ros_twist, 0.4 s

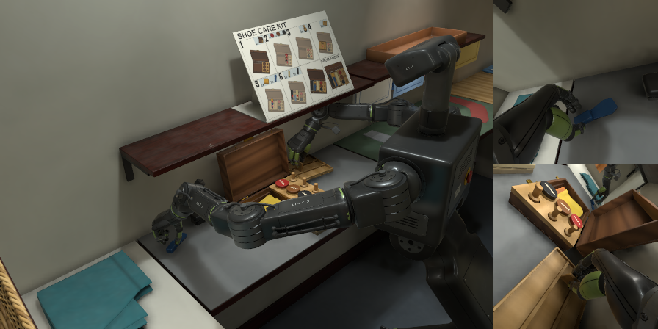R 576 -274 49, 17 -4 -98, 22 98 0, 0, tips 16 39 124, 21 54 125, 4 52 124, -10 43 56, -22 42 51. L 674 342 37, 0 0 -100, -94 -34 0, 26, tips 15 -27 125, 24 -67 125, 6 -68 125, -10 -40 66, -21 -39 60. Base. Camera -245 1056 913, 56 -68 -48, -79 -60 -6

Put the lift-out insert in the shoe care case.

right_twist: {linear: {x: -0.081, y: -0.018, z: 0.002}, angular: {x: 0.01, y: 0.02, z: -0.26}}
right_gripper: {position: 0.000}
right_thumb: {thumb_x: -0.004, thumb_y: 0.000, thumb_z: 0.000}
right_index: {index_x: 0.001, index_y: 0.012, index_z: 0.006}
right_middle: {middle_x: 0.000, middle_y: 0.000, middle_z: 0.000}
right_ring: {ring_x: 0.000, ring_y: 0.000, ring_z: 0.000}
right_little: {little_x: 0.000, little_y: 0.000, little_z: 0.000}
left_twist: {linear: {x: -0.001, y: 0.000, z: 0.001}, angular: {x: 0.00, y: 0.00, z: 0.00}}
left_gripper: {position: 0.026}
left_thumb: {thumb_x: 0.000, thumb_y: 0.000, thumb_z: 0.000}
left_index: {index_x: 0.000, index_y: 0.000, index_z: 0.000}
left_middle: {middle_x: 0.000, middle_y: 0.000, middle_z: 0.000}
left_ring: {ring_x: 0.000, ring_y: 0.000, ring_z: 0.000}
left_little: {little_x: 0.000, little_y: 0.000, little_z: 0.000}
cmd_vel: {linear: {x: 0.000, y: 0.000}, angular: {z: 0.000}}
